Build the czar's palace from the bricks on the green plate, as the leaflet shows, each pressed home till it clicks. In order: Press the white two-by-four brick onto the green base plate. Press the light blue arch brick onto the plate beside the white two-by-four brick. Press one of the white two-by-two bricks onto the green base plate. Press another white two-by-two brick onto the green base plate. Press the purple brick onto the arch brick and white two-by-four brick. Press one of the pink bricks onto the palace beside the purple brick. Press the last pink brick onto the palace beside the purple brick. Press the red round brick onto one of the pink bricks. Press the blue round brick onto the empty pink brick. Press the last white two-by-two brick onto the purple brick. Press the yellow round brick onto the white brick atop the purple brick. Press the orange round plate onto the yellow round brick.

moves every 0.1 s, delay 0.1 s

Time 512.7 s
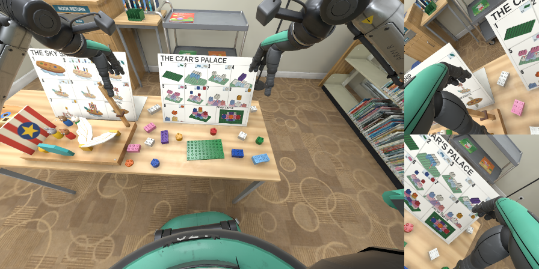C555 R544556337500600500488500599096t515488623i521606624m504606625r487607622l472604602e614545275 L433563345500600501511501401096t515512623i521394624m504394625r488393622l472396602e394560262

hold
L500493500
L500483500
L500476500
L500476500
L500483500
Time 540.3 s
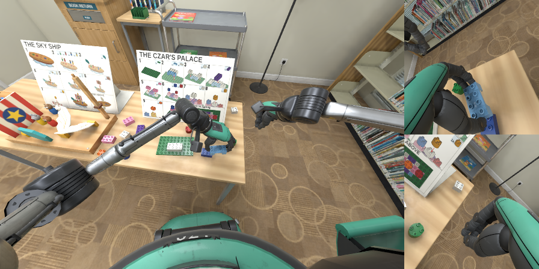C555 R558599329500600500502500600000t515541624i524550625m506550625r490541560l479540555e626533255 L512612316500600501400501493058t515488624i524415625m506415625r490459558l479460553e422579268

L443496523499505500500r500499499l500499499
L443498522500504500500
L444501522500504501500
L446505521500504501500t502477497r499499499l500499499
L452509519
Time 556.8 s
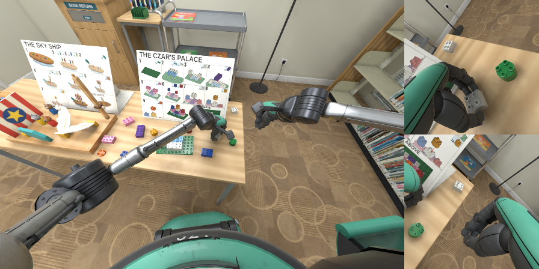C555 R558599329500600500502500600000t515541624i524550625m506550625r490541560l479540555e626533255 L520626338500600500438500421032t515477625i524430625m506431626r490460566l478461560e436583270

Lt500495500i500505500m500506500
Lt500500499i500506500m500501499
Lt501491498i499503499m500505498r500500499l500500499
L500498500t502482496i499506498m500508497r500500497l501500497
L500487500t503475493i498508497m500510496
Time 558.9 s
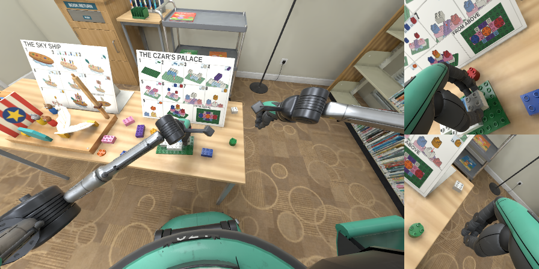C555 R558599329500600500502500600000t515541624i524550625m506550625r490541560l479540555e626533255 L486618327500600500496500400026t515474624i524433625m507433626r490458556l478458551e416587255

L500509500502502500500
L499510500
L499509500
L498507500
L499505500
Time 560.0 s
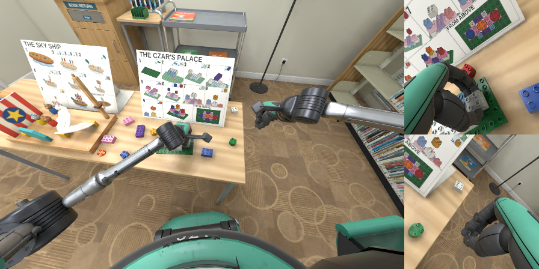C555 R558599329500600500502500600000t515541624i524550625m506550625r490541560l479540555e626533255 L485624328500600502495502400026t515474624i524433625m507434626r490458556l478458551e415588253

L500509499t505458481i497521492
L500510499
L499510500i497521492
L499510499
hold
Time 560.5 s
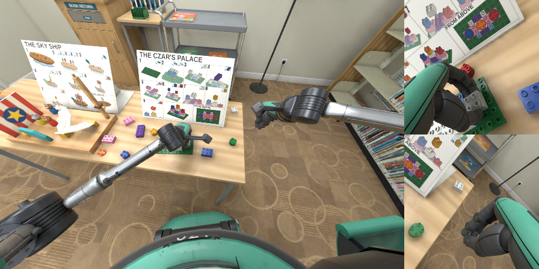C555 R558599329500600500502500600000t515541624i524550625m506550625r490541560l479540555e626533256 L486625328500600503495503400025t514474624i524434625m505434625r490457556l478458551e415588253

hold
L499506500
L499502499
L499501499
hold
hold
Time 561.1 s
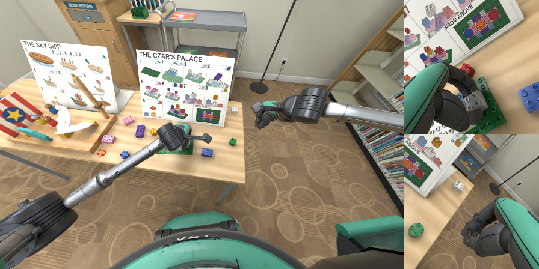C555 R557599329500600500502500600000t515541624i524550625m506550625r490541560l479540555e626533255 L486624327500600502495502400025t514474624i524434625m505434626r490457556l478458551e415588252

L499501500t504467487i498516495m501517493
L500499500t501488497i499506499m500506498
L500498500t500501500i500499500m499500500
L500495501t500501500i500499500m499499500
L498484501t500501500i500498500m500498500
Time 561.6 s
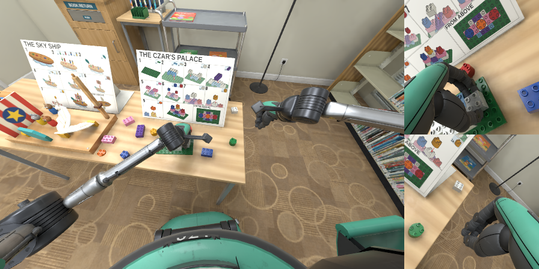C555 R558599329500600500502500600000t515541624i524550625m506550625r490541560l479540555e626533255 L486624327500600502495502400029t514476625i524432626m505433626r490457556l478458551e415588252

L493472502t500501500i500498500m500498500e494491507
L475470508500498500500t500505500i500494500m500495500r500501501l500501501e483486505
L455474514499496500500t500510500i500490500m500490500r500502504
L441483518499495500500t501513500i500485500m501486499r500501503l501502505
L436489520499495500500t501515500i500483500m501484499r500501507l501501503
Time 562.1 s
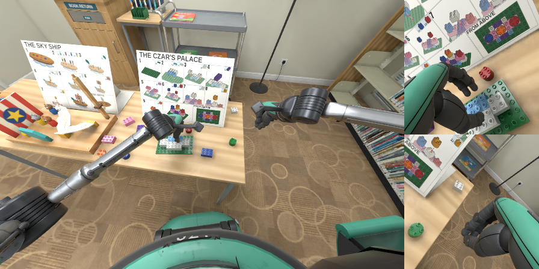C555 R557599329500600500502500600000t515541624i524550625m506550625r490541560l479540555e626533255 L473612332500600501498501400045t514484625i524423626m505424626r490459559l478459552e405582253

L435495520499494500500t500516500i500483500m501483500r500501505l501501505
L436498519500494500500t500515500i500486500m501484500r500501505l500501504
L438503519500494500500r500500502l500501504
L442507518500495500500r500500502e482485491
L457512513r500500501e488490493
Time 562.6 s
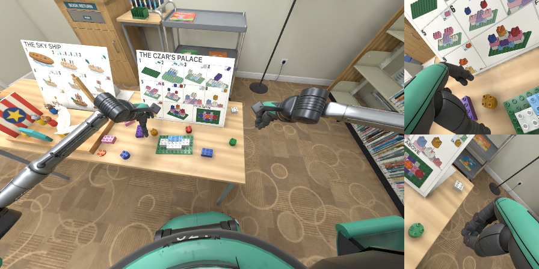C555 R558599329500600500502500600000t515541624i524550625m506550625r490541560l479540555e626533255 L440611342500600500508500400089t515505625i524401626m506401626r490460565l478461559e393574246

L473515508500498500500
L489511503
hold
hold
hold
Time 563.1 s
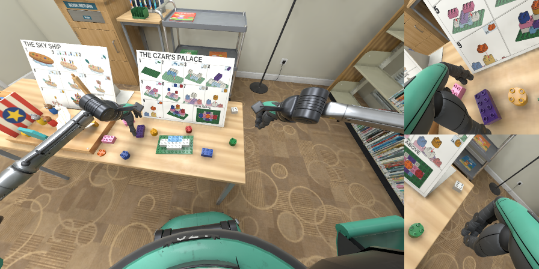C555 R558599329500600500502500600000t515541624i524550625m506550625r490541560l479540555e626533255 L430615345501600500511500401090t515506625i524401626m506401625r490460566l478461560e392573245

hold
L500507500t500496500i500504500m500505500
L499514499500501501500
L499520499m500505500
L500521500t500497500i500503500m500505500
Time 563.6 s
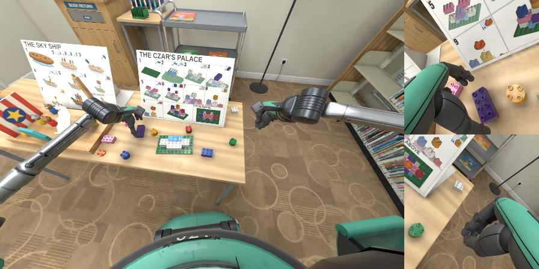C555 R558599329500600500502500600000t515541624i524550625m506550625r490541560l479540555e626533255 L429620345499600500510500400082t515502625i524405626m506406625r490460566l478461560e393574244

L500517500t500497500i500503500m500505500
L500512500t500497500i500503500m500505500
L500505500500500500500t500497500i500503500m500505500
Lt500497500i500503500m500505500
Lt500497500i500503500m500505500
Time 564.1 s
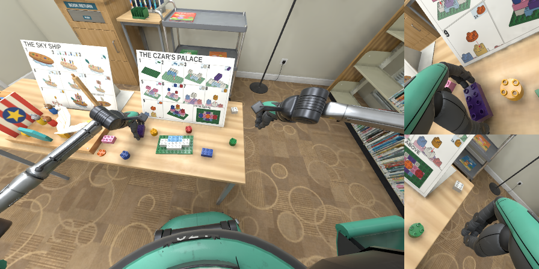C555 R558599329500600500502500600000t515541624i524550625m506550625r490541560l479540555e626533255 L429626345500600500510500400071t515497625i524409626m506414625r490460566l478461560e394576244

Lt500497500i500503500m500505500
Lt500497500i500503500m500505500
Lt500497500i500503500m500505500
Lt500502500i500503500m500501500
Li500503500
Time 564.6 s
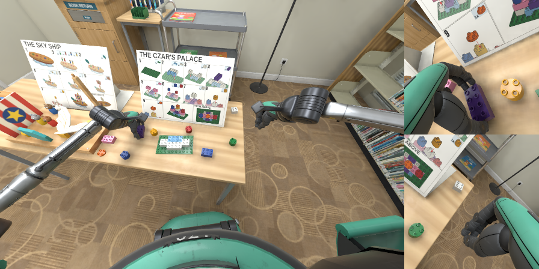C555 R558599329500600500502500600000t515541624i524550625m506550625r490541560l479540555e626533255 L429626345500600500510500400064t515496625i523415626m506419626r490460566l478461560e394576244

Li500504500
L500498500t500501500i500504500
L500487500t500501500i500504500
L503475499i500504500
L516468494500501500500t500502500i500505500
L531468488500502500500i500505500
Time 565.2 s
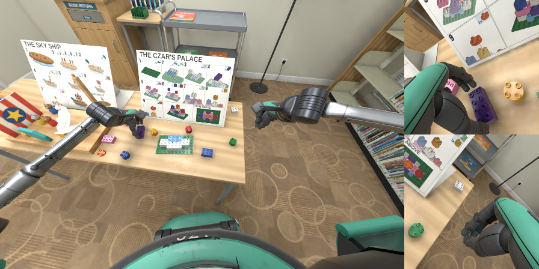C555 R558599329500600500502500600000t515541624i524550625m506550625r490541560l479540555e626533255 L430619345499600500510500400063t515497625i523421626m506419626r490460566l478461560e393574244

L544474483500503500500i500506500
L552484480499504500500t500502500i500506500
L556492478499505500500i500506500e515510512
L556497478500504500500i500506500e518511512
L553503479500504500500t500502500i500506500
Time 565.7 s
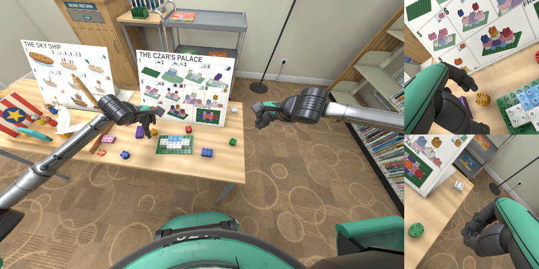C555 R557599329500600500502500600000t515541624i524550625m506550625r490541560l479540555e626533255 L455609335499600500503500400061t515500625i523430626m506419626r490460566l478461560e399578249

L548507481i500507500
L532514487499502500500t500502500i500507500
L517517493i500507500
L506513498t500501500i500507500
Lt500501500i500507500
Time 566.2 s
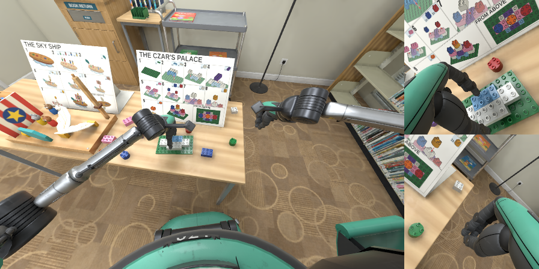C555 R557599329500600500502500600000t515541624i524550625m506550625r490541560l479540555e626533255 L473615328499600499500499400058t515503625i524440626m506419626r490460566l478461560e407584251

Lt500501500i500507500
Lt500497500i500503498m500502499
Lt501488501i499506497m500507499r500500498l501499498
Lt500497500i500502500m500505500r500500499l501500500
Lt500499499m500504500r500500501
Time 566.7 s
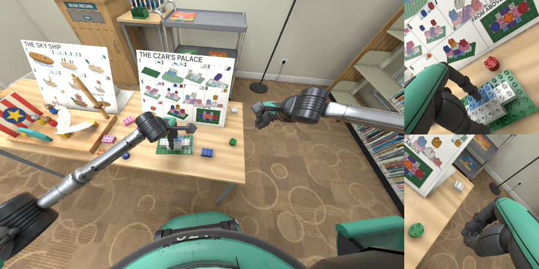C555 R557599329500600500502500600000t515541624i524550625m506550625r490541560l479540555e626533255 L473616328499600499500499400046t515497625i523450624m506423625r490460565l479461559e407584251

Lt500500499m500504500r500500501l500500501
Lt500498499m500504500
Lt500494500m500504500
Lt500492500m500504500
Lt500492500m500504500
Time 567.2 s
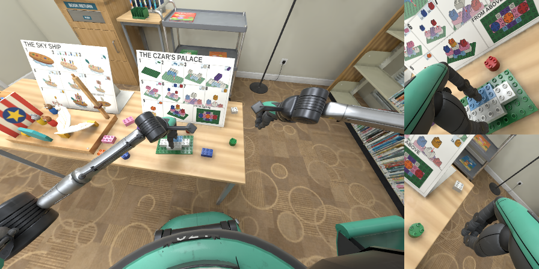C555 R558599329500600500502500600000t515541624i524550625m506550625r490541560l479540555e626533255 L473616328499600499500499400040t515494624i524449626m506429625r490460566l479461559e407584251

Lt500492500m500504500
Lt500491500m500504500
Lt500492500m500504500
Lt500492500m500504500
Lt500493500m500504500
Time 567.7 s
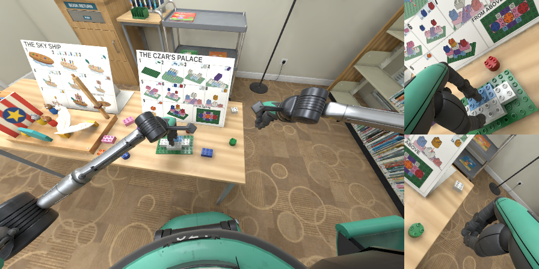C555 R558599329500600500502500600000t515541624i524550625m506550625r490541560l479540555e626533255 L473616328499600499500499400024t515481624i524449626m506435625r490460566l479461559e407584251

Lt500493500m500504500
Lt500494500m500504500
Lt500494500m500504500
Lt500494500m500504500
Lt500494500m500504500
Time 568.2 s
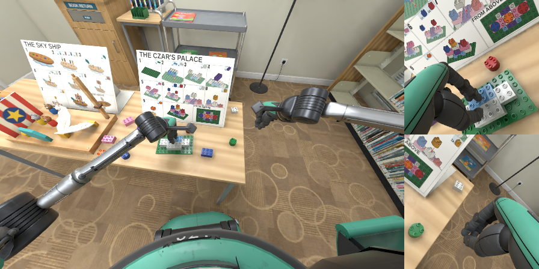C555 R558599329500600500502500600000t515541624i524550625m506550625r490541560l479540555e626533255 L473616328499600499500499400011t515471624i524449626m506442625r490460566l479461559e407584251

Lt500494500m500505500
Lt500494500m500505500
L495499501t499501500i500492499m500494500
L484497506t499508500i501484500m500487500
L471495511500499499500t500514500i501480500m500482500
